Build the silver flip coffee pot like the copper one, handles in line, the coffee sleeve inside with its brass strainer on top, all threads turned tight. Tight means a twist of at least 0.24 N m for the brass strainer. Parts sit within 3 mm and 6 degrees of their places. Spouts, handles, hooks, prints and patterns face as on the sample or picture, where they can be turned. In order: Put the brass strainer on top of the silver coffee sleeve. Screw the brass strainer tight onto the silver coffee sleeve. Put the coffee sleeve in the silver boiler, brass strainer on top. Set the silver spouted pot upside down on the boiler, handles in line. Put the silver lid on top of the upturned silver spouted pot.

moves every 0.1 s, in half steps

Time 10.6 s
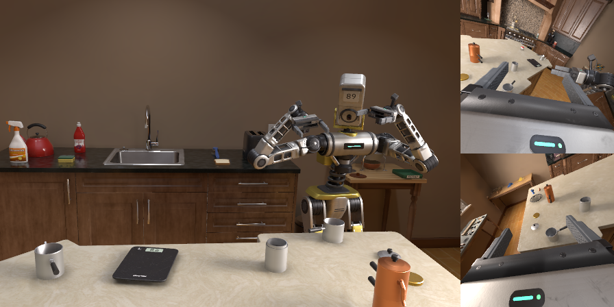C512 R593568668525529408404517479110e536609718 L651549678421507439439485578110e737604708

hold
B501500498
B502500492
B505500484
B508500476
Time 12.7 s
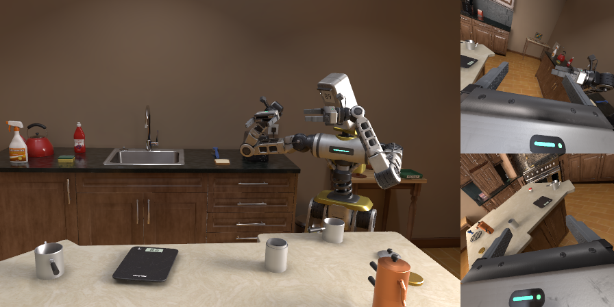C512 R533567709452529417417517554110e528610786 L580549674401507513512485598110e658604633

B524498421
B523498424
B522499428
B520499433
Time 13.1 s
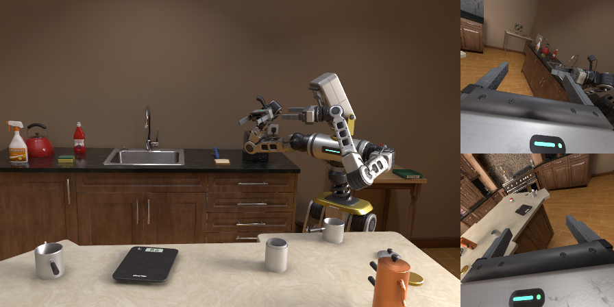C512 R522568731432529432434517573110e536610804 L559549685408507538537485592110e628604626

B519499439
B517499445
B515499451
B513500458
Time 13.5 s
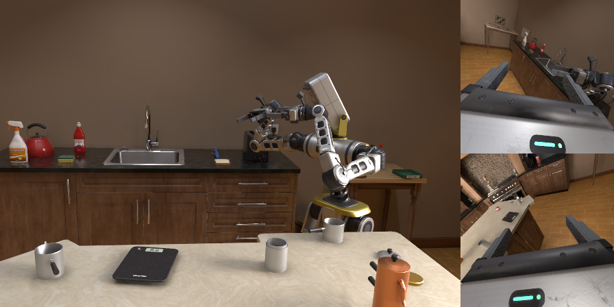C512 R518568746422529445447517583110e545610816 L547549695416507553552485584110e605604625

R500500500 L502500499 B511500466
B508500474
R499500498 B506500481
B503500489
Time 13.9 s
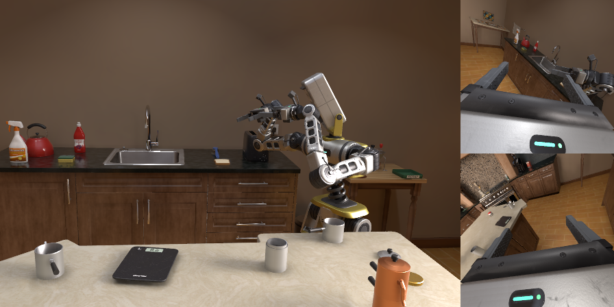C512 R517568754418529451454517587110e550610822 L542549700420507560559485579110e593604625

R501500497
hold
L502500499
hold
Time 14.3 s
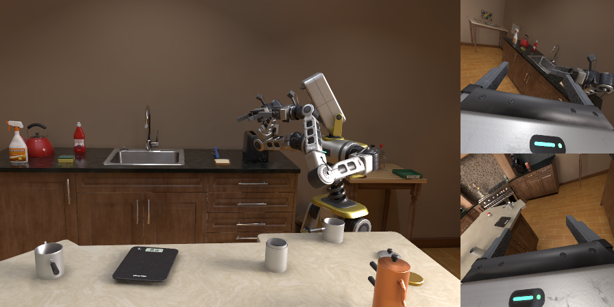C512 R517568754417529452455517588110e550609822 L542549701421507561559485579110e593604626

hold
hold
R490506494500496500488 L491508480503496496488
R478514485500494500500 L479520457505490493500
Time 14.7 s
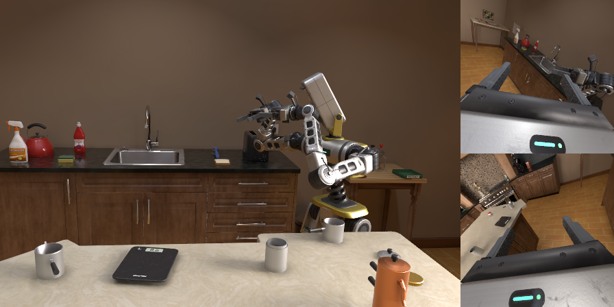C512 R516568754418529451453517587098e550610822 L541550698420508559557483580098e593604625

R466522475501490502500 L465530430508486489500
R458528473501488502500 L458538414510482485500
R451532468501486502500 L457542403511478483500
R448534462502484504500 L459544399513478482500
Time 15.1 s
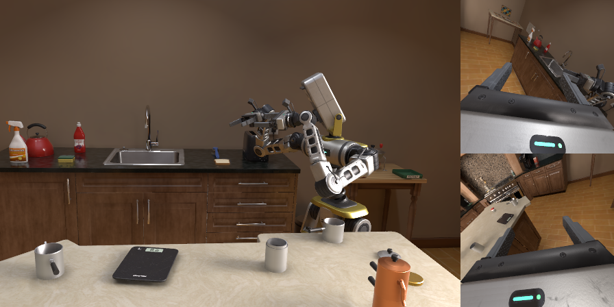C512 R506574747423529444445515582098e550617820 L532558679413513548543471585098e599611619

R449536457500482504500 L463546397513478482500
R450536454499484503500 L466548396513476482500
R454534450501484502500 L472548394512476480500
R460534447502484504500 L480548395512476480500
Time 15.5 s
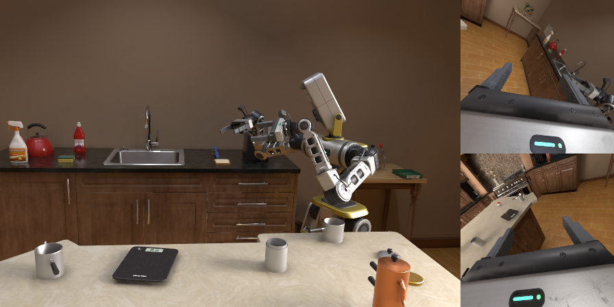C512 R497581738429528436437514576098e551621818 L526567659409520537526459587098e607617614

R462534443500484504500 L488550393513476482500
R465534439499484503500 L492552393513476482500
R470532437501484502500e486464503 L498552392514476479500
R475532436501486502500e479466495 L504552393514474479500
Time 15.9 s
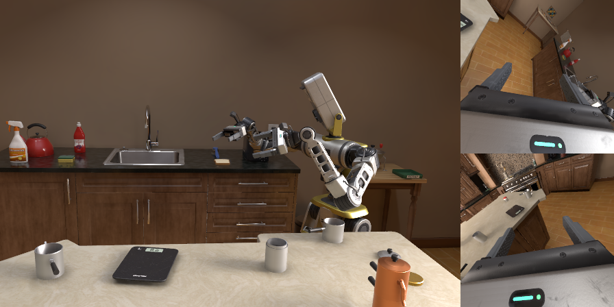C512 R489590723437527427427512567098e548616818 L525580633408532521501447585098e616620609

R479530436501486502500e470492478 L511552394512474480500
R482530433499484503500e464520458 L516554396512474480500
R487530430499484503500 L523554396514474479500
R491532430501486502500 L532556399514474479500
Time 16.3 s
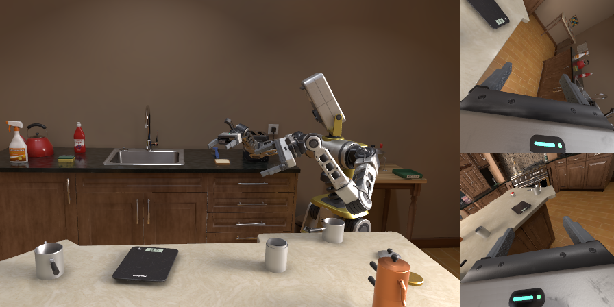C512 R486596709445526420420510558098e542619811 L530591611410544507477440577098e625622605

R498530428502486504500 L538554402514474479500e541508487
R501530427502486504500 L543554404514474479500e539506488
R502530428501486502500 L549554405514474479500e543504488
R505530429501486502500 L553554410514476479500
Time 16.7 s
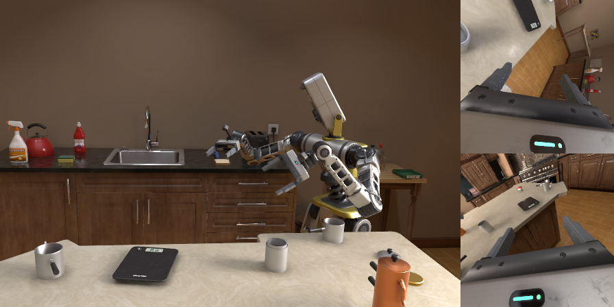C512 R486603693454526415414508550098e536626798 L540603591418557496455438564098e634623603

R510530431499486503500 L560554413514476479500
R515532431499488503500 L563554416514474479500
R516532430501488502500 L570552419514474479500
R521530430501486502500 L574550423514474479500
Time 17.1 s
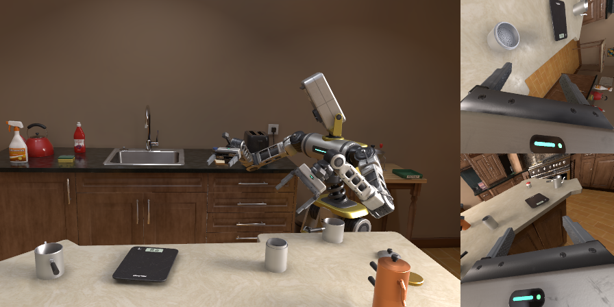C512 R490610678462525411409506541098e533631787 L554614573429569489435441547098e644622600

R525528432501486502500 L579552428514474479500
R528530435501488502500 L584550432514474479500
R531528435501488502500 L588548436514474479500e544496497
R534528436501488502500 L591548442514474479500
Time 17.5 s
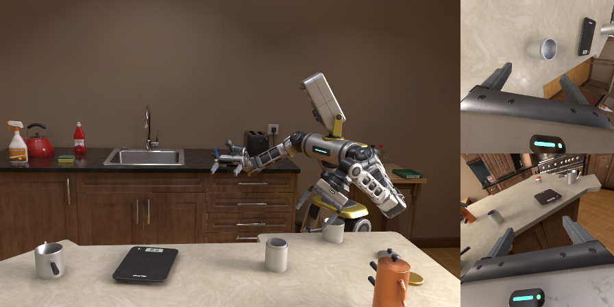C512 R495615666469525408406505533098e533635776 L570624561441579485421447530098e654621599

R536530437501488502500 L593546445514474479500
R539530438501488502500 L598544449514474479500
R540528440499486503500 L601542455515474478500
R544528442499486503500 L605540459515474478500
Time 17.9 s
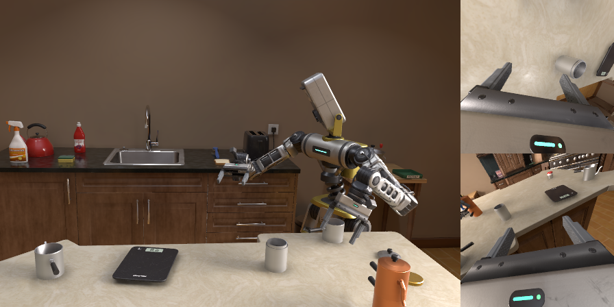C512 R503621652477525406403503524098e534638767 L591633550457589484410458508098e664618599

R547528445501488502500 L606538465514474479500
R550528446501488502500 L609538470513474477500e541486505
R551528447501488502500 L612536476513474477500
R553530451501488502500 L612534480515474478500
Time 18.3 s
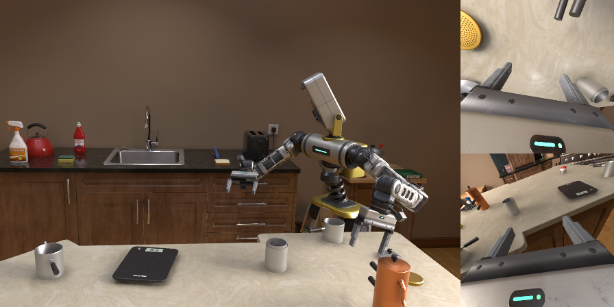C512 R514627641485525404401502515098e536641759 L614641544474596487405473486098e674615601

R556530452501488502500 L614530484515474478500
R554528453501488502500 L613530486514474479500
R550526454500490500500 L610528486512476480500
R547524461500490500500 L604526487513478482500e522486506
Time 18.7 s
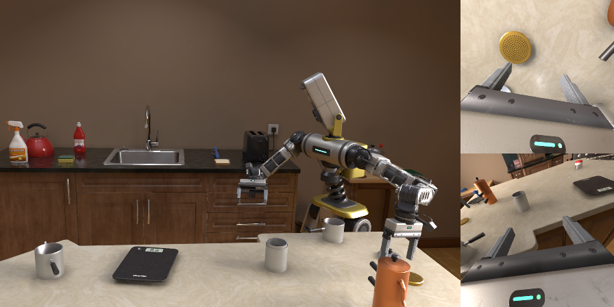C512 R527634630494526404400501506098e539643751 L642648540492600495407491464098e683609603

R537518468501492502500 L584522491511480483500
R526514477501494502500 L561516494508486486500
R514506488 L533508498503492494500
L512502501501498497500
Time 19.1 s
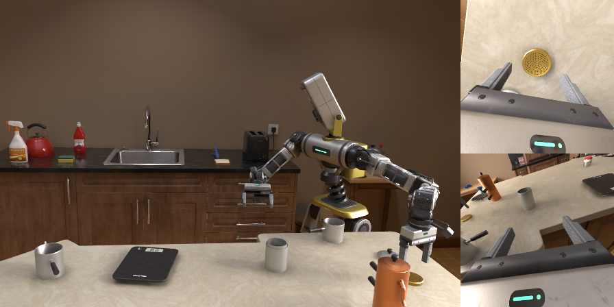C512 R532636625497526403400500503098e541644747 L653651540500600500411500455098e685607603

hold
hold
L500502500
hold
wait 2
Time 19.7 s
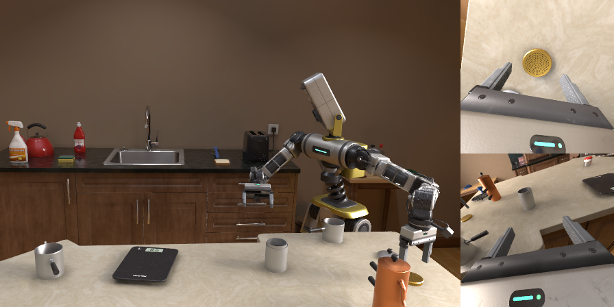C512 R532636626498526403400500503098e541644747 L653651540500600500410500456098e685607603

L498522501
L499544503
L499554503
L500546500
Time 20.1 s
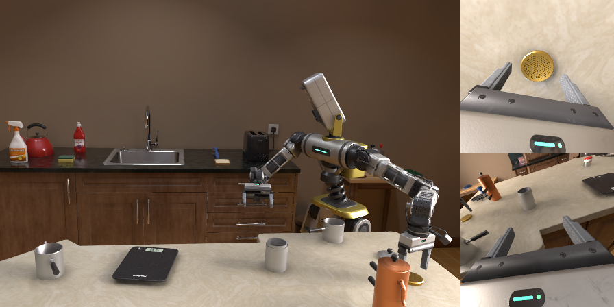C512 R532636626497526403400500503098e541644747 L652659540500600500410500456098e685610604

L500538500
L500528500
L500516500
hold
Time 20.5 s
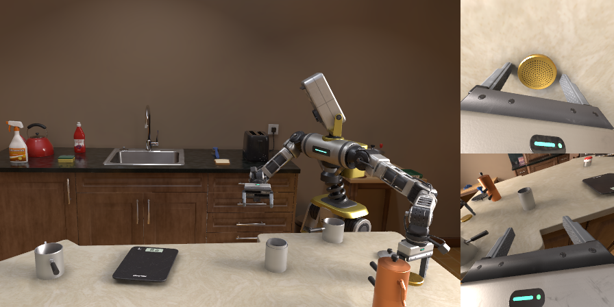C512 R532636626497526403400500503098e541644747 L652665540500600500410500456098e685613604

hold
L500500500500498500460
L500500500500498500460
L500500500500500500460
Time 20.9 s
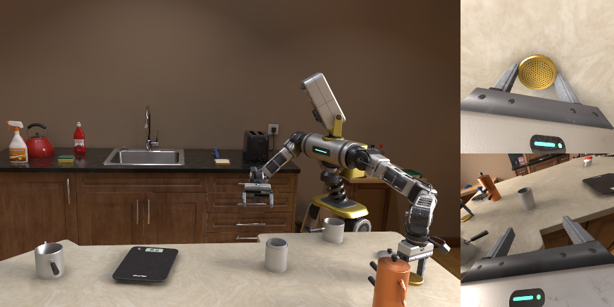C512 R532636626497526403400500503098e541644747 L652665540500600500411500455072e685613604

L500500500500500500460
L500500500500500500490
L500500500500500500490
L500500500500500500490
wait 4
L498474501
L494448501
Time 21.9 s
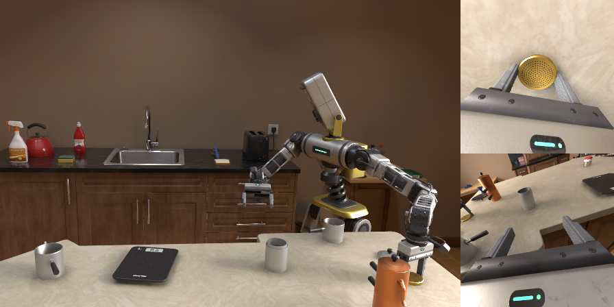C512 R532636626497526403400500503098e541644747 L652663540500600500411500455072e685612604

L476428506497496504500e500480496
L452426512495492507500e498484496
R500502500 L424438519491486512500e494496497
L402456526490482515500e483508493
